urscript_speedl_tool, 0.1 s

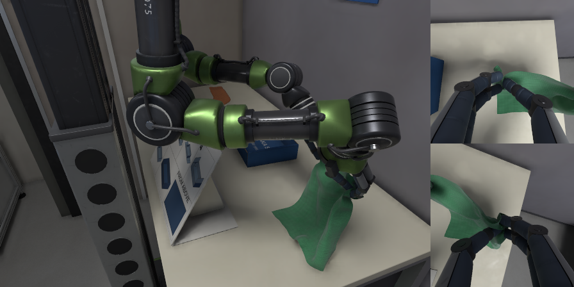R 289 424 473, 44 88 14, 63 -19 -75, 0, tips 0 -8 145, 12 3 146, -12 4 146. L 273 435 620, 43 89 12, 20 3 -98, 0, tips 0 9 146, 12 -8 147, -12 -6 147. Base. Camera 625, -2 53 85, 100 4 0

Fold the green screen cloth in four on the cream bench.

speedl(in_tool([0.125, -0.012, -0.015, -0.08, 0.15, -0.10]), a=5) # right
rq_move(255) # right
set_thumb([0.000, 0.000, 0.000]) # right
set_index([0.000, 0.000, 0.000]) # right
set_middle([0.000, 0.000, 0.000]) # right
speedl(in_tool([0.083, -0.087, -0.029, 0.04, 0.20, -0.06]), a=5) # left
rq_move(254) # left
set_thumb([0.000, 0.000, 0.000]) # left
set_index([0.000, 0.000, 0.000]) # left
set_middle([0.000, 0.000, 0.000]) # left
set_base([0.000, 0.000, 0.00])
